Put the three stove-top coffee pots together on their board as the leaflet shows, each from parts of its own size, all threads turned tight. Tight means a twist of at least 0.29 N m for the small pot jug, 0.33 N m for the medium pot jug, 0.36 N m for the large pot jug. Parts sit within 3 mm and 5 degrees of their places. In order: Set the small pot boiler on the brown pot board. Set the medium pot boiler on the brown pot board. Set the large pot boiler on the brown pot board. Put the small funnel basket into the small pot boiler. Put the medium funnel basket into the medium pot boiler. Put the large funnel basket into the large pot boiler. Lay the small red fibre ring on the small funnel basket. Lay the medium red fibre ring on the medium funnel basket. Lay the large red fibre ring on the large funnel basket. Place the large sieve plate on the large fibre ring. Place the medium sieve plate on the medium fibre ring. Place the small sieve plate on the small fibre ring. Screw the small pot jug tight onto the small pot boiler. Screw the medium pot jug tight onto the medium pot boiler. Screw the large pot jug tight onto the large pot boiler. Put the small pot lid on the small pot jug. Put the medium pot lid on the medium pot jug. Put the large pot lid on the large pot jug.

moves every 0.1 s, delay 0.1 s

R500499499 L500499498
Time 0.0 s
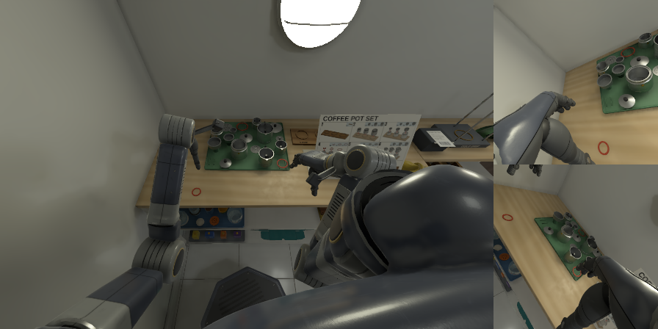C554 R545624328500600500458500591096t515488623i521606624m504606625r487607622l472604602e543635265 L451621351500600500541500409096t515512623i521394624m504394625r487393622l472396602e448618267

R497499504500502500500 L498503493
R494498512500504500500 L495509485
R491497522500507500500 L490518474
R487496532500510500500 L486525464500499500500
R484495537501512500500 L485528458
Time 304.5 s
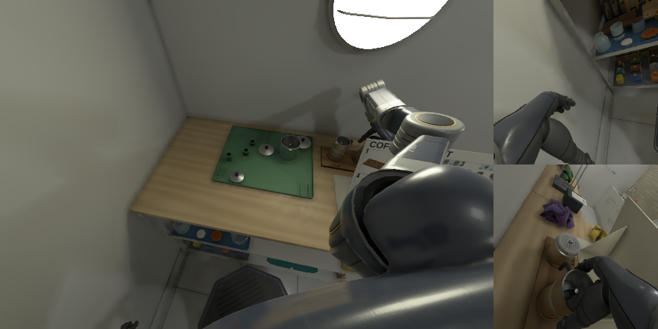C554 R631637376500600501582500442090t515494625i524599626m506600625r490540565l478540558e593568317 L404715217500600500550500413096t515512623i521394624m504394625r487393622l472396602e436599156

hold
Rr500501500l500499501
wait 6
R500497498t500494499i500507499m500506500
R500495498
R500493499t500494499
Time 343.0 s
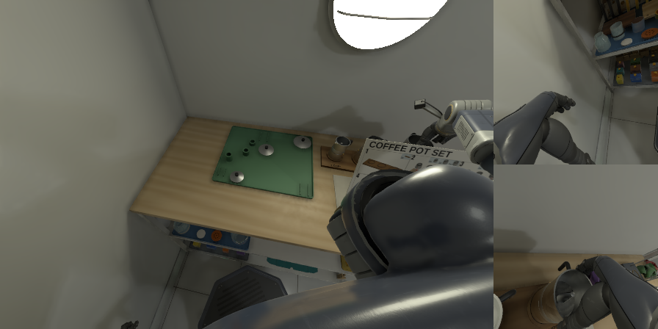C554 R666627369500600500583500556080t514494624i523589626m506589627r490543556l478542551e614562283 L404715217500600500550500413096t515512623i521394624m504394625r487393622l472396602e436600157

R499503498500530499500
R499503498499530499500
R499503498499530499500
R499503498500528499500
R498499499500518499500
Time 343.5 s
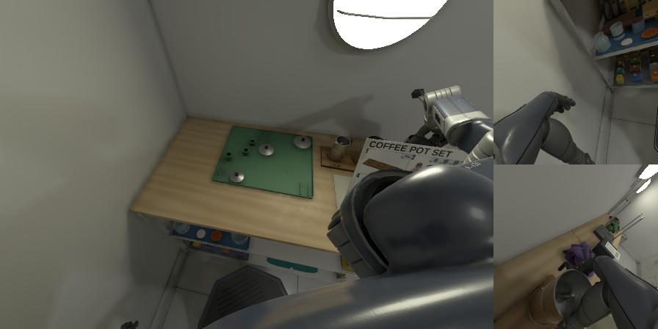C554 R666627368500600500600500503080t514494624i523589626m506589627r490543556l478542551e608560296 L404715217500600500550500413096t515512623i521394624m504394625r487393622l472396602e436599157

R498496499499505499500
R500496499500489499500e506492488 Le499500500
R501496499500476499500
R500496498500471500500
R499496499500471500500
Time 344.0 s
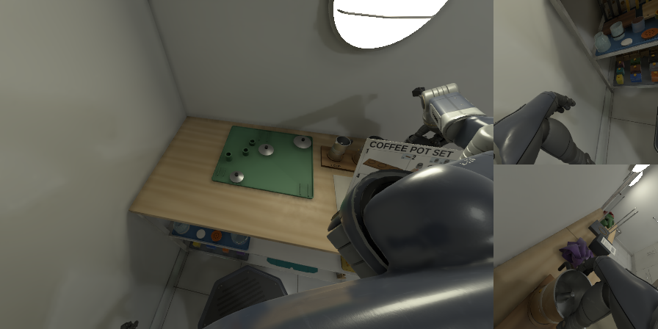C554 R666627368500600500600500506080t514494624i523589626m506589627r490543556l478542551e609559295 L404714217500600500550500414096t515512623i521394624m504394625r487393622l472396602e436599156

R500497499501471500500
R500498500501471500500e507503476
R499497500501471500500
R499497499500470500500
R499498499500470500500
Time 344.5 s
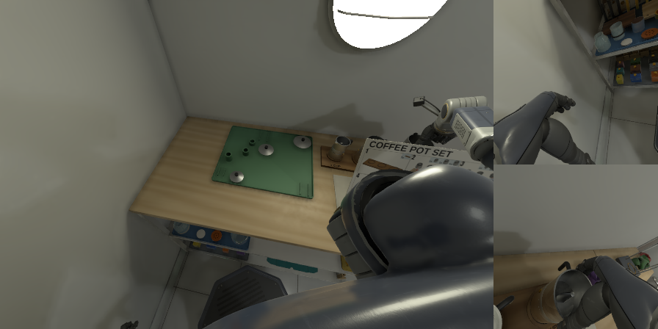C554 R666626369500600500581500558080t514494624i523589626m506589627r490543556l478542551e613561282 L404715217500600500550500413096t515512623i521394624m504394625r487393622l472396602e435599156

R499498499501471499500
R499498500501471500500
R499498499500472500500
R498501499500482499500
R498505500500496499500
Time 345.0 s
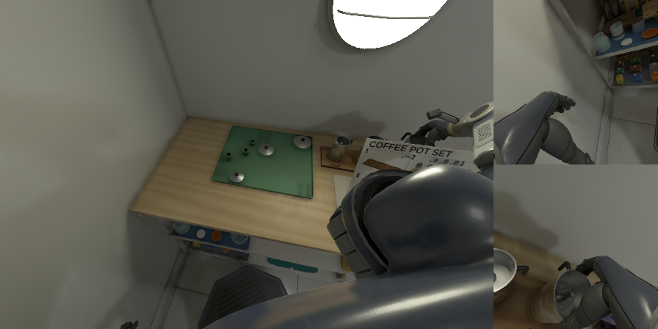C554 R666626369500600500539500592080t514494624i523589626m506589627r490543556l478542551e613570281 L404715217500600500550500413096t515512623i521394624m504394625r487393622l472396602e435599156

R499504498500512500500e503494495
R500504498500524500500
R501504498500529500500
R500504498500530500500
R499504498500530500500t504542501i498472497
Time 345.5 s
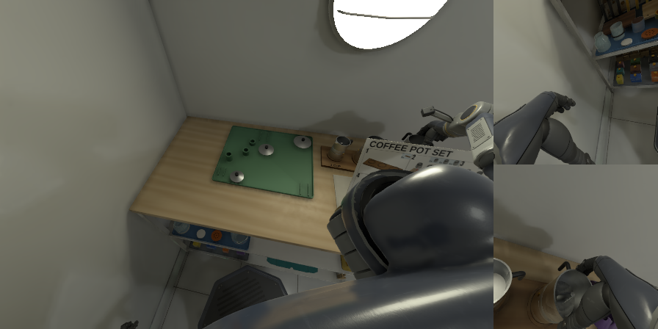C554 R666627369500600500560500580080t514494624i523589626m506589627r490543556l478542551e614566280 L404715217500600500550500413096t515512623i521394624m504394625r487393622l472396602e436599157

R499504498500530500500
R499504498500530500500e496488517
R499503498499530499500
R499503498499530499500
R499503499500531499500
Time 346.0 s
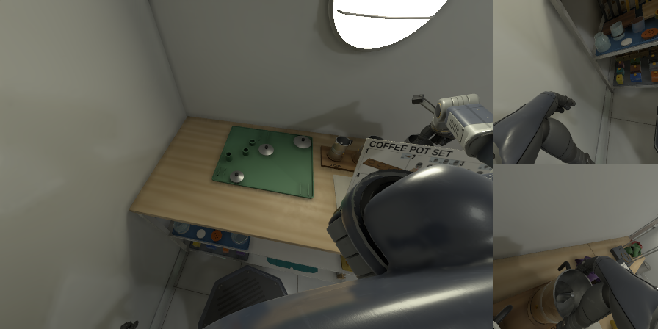C554 R666627369500600500593500536080t515494625i524589626m506589627r490543556l478542551e612559287 L404715217500600500550500413096t515512623i521394624m504394625r487393622l472396602e436599157

R499503499500531499500
R498503499499528499500
R498499499499517499500
R499496499500504499500
R500496500500489499500e507492487
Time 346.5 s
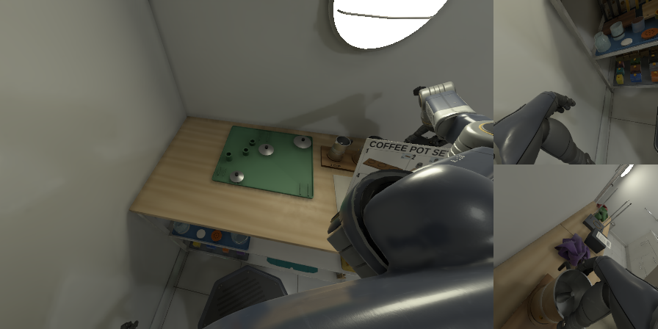C554 R666627368500600500599500488080t515494625i524589626m506589627r490543556l478542551e606561301 L404715217500600500550500413096t515512623i521394624m504394625r487393622l472396602e436599156

R500496499500477499500e512490476
R500496498500472500500
R500496498501471500500
R500497500501470500500
R499498500500470500500
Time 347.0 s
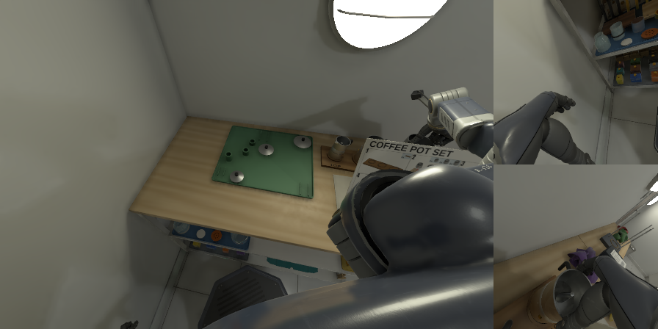C554 R666626368500600500596500528080t516494625i524589626m506589627r490543556l478542551e611558289 L404714217500600500550500413096t515512623i521394624m504394625r487393622l472396602e436599156

R499498500500471500500e505506482
R499497499501471500500
R499497499501471500500
R499498499500471500500
R499498500500470500500
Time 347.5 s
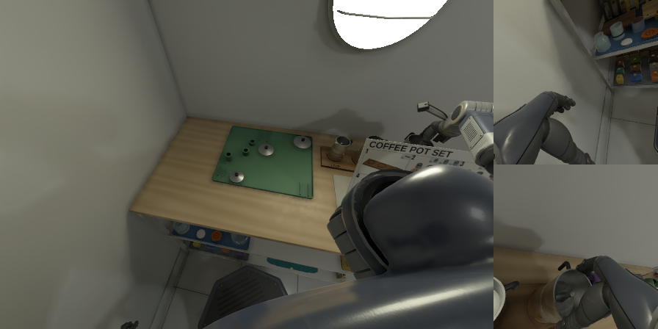C554 R666627369500600500567500575080t516494625i524589626m506589627r490543556l478542551e614564279 L404715217500600500550500413096t515512623i521394624m504394625r487393622l472396602e435599156

R499499500501472499500
R498502500501482499500
R498504499
R499504498
Rt500542501m500476495
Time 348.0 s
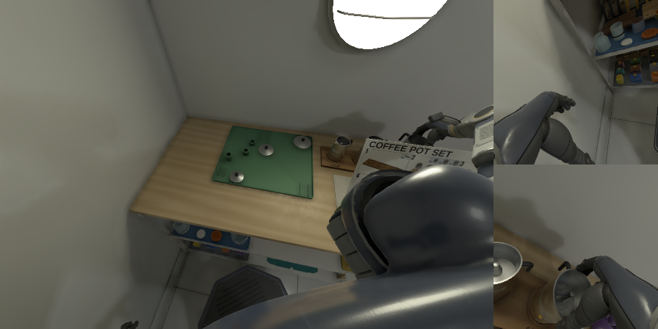C554 R666627369500600501534499594080t516494625i524589626m506589627r490543556l478542551e613571282 L404715217500600500550500413096t515512623i521394624m504394625r487393622l472396602e436599157

hold
hold
R500504498499513500500
R500504498499525500500e504487489
R500504498500529500500
R499503497500530500500
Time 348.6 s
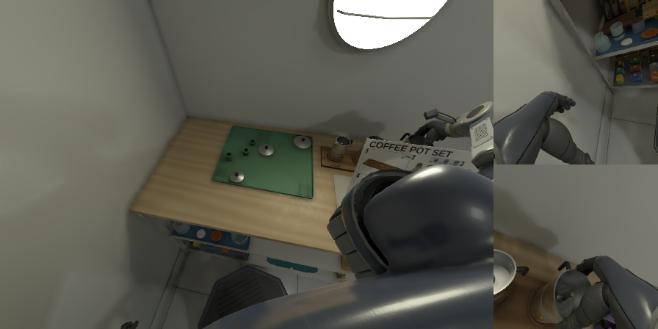C554 R666627369500600500546500589080t514494624i524589626m506589627r490543556l478542551e614568280 L404715217500600500550500413096t515512623i521394624m504394625r487393622l472396602e436600157

R499503497500530500500
R499504498500530500500
R499504498500531500500e496488518
R499504498500531499500e493489521
R499503498499530499500
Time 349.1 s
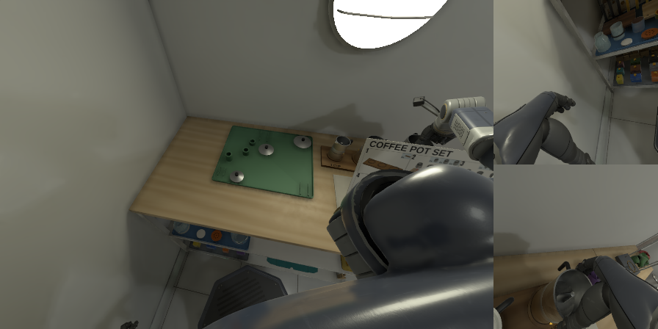C554 R666627369499600500586500551080t514494624i524589626m506589627r490543556l478542551e613560285 L404714217500600500550500413096t515512623i521394624m504394625r487393622l472396602e436599157

R499503498499530500500
R499504498500531499500
R499503498500529499500
R499499498499518499500
R500496499499505499500
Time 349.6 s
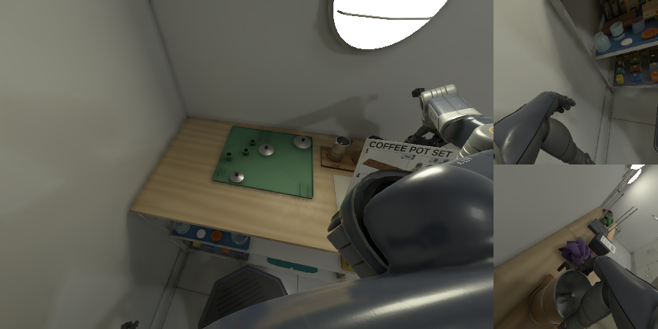C554 R666627368500600501600500498080t511494624i524589626m506589627r490543556l478542551e607560299 L405715217500600500550500413096t515512623i521394624m504394625r487393622l472396602e436600157

R501496499500489499500t506542501
R501496499500477499500e512491476
R500496498500472499500
R499497499500471500500
R499497500501471500500
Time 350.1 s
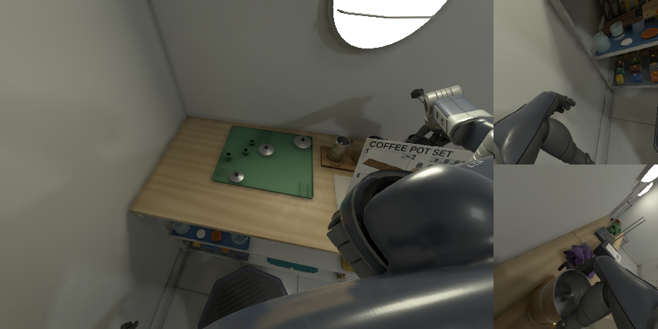C554 R666627368500600499599500517080t516494625i524589626m506589627r490543556l478542551e610558292 L404714217500600500550500413096t515512623i521394624m504394625r487393622l472396602e435599156

R499498500501470500500
R499497499501470500500e507507481
R499497499501471500500
R499497500500471500500
R499498499500470500500
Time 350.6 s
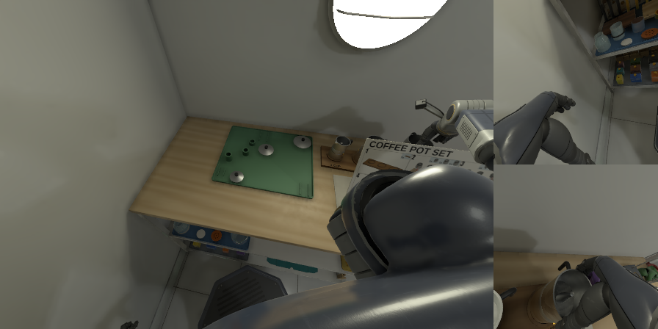C554 R666627369500600500574500567080t516494625i524589626m506589627r490543556l478542551e614562280 L404715217500600500550500413096t515512623i521394624m504394625r487393622l472396602e435599156

R499498500500470500500t501542501
R499499499500473499500
R498502500501483499500
R498504499
R499504499500499500500
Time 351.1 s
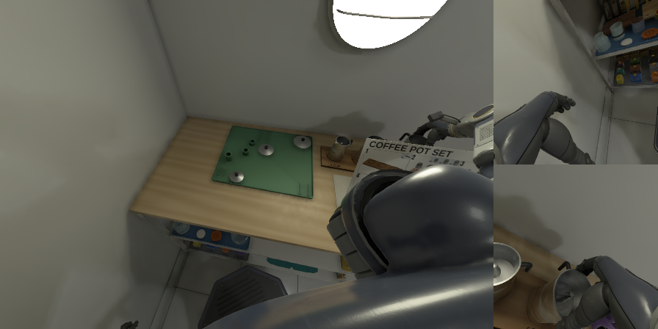C554 R666627369500600500535500594080t517494625i524589626m506588627r490543556l478542551e613570281 L404715217500600500550500413096t515512623i521394624m504394625r487393622l472396602e435599156

R500504499t499542501
hold
hold
R500509498
R500513498500501500500t498542501
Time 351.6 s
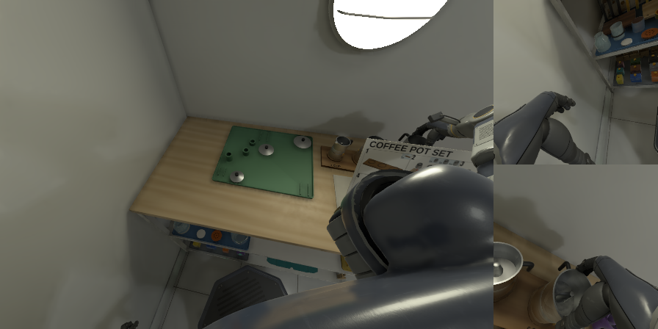C554 R666627369500600500534500594080t517494625i523589626m506588627r490543556l478542551e613570283 L405715217500600500550500413096t515512623i521394624m504394625r487393622l472396602e436599157

R501514498500511500500e502500494
R501514498500521500500
R502514497500525500500t503548500i498475497m499476494
R503513497500527500500
R502513497500528500500
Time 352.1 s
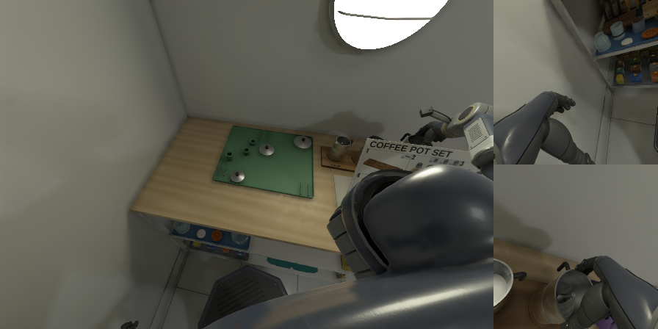C553 R667627370500600500560500580079t508495624i525589626m507590626r490543556l478542551e614567281 L405715218500600501550500413096t515512623i521394624m504394625r487393622l472396602e437599157

R501513498500528499500e499488508
R501513497499528499500e497488513
R502513497499527500500e495495515
R502513497500518500500t511546500e497499510
hold
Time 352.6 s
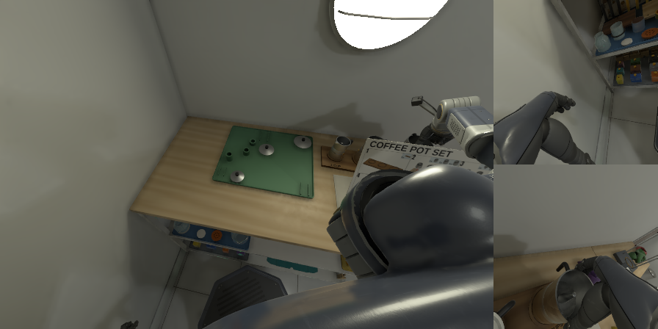C553 R667627370500600501589500545079t504496624i526589626m507590626r490543556l478542551e613560286 L405715218500600500550500413096t515512623i521394624m504394625r487393622l472396602e437599157

R501513497499503499500
hold
hold
R501506497
R501501497
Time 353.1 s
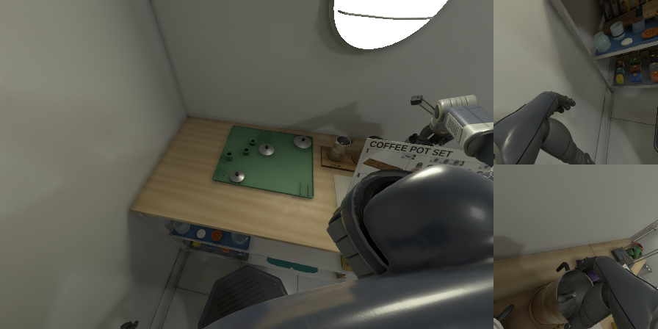C553 R666627369500600501590500543078t503497624i526589626m507591626r490543556l478542551e613559287 L405715218500600500550500413096t515512623i521394624m504394625r487393622l472396602e437599157

R501500498
hold
Rt506546499m499475494
hold
R500501498
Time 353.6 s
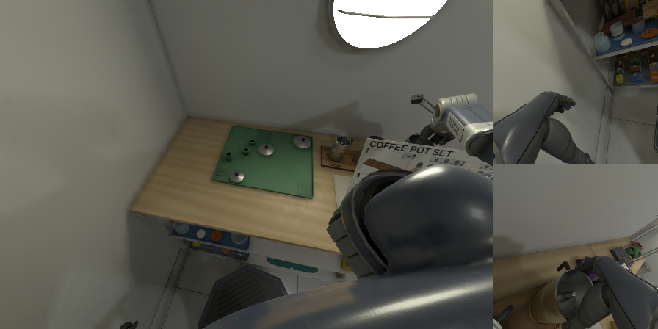C554 R666627369500600500591500542078t506497624i525590625m506591626r490543556l478542551e613558286 L404714217500600500550500413096t515512623i521394624m504394625r487393622l472396602e436599156

R500507498t505545499
R500513498500502500500
R500513497500511500500
R501513497499520500500t510545500
R501513497499525500500
R501513496499526500500
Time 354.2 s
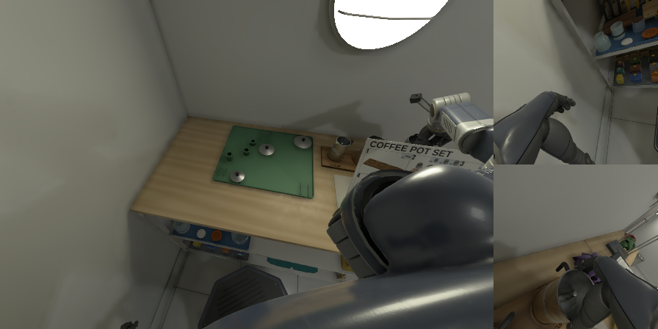C553 R667628370500600501596500529077t499499623i527590625m508592626r490543556l478542551e612559290 L405715218500600500550500413096t515512623i521394624m504394625r487393622l472396602e437599157

R501513496499526500500e487505526
R500513496499525500500
R500513497499517500500
hold
hold
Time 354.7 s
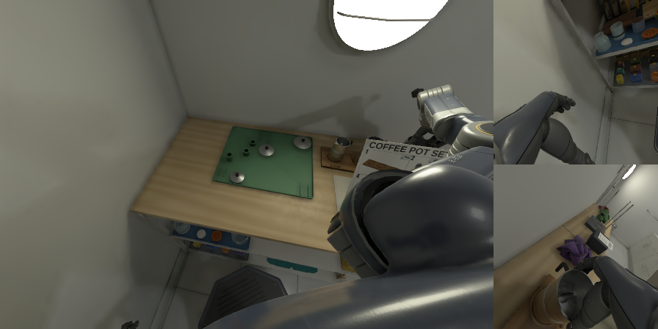C554 R667628369500600501600500491077t499499623i527589625m508592625r490543556l478542551e607561301 L405716217500600500550500413096t515512623i521394624m504394625r487393622l472396602e437600157

hold
R500504496
R500497496
R500496498t511544500
Rt505545499
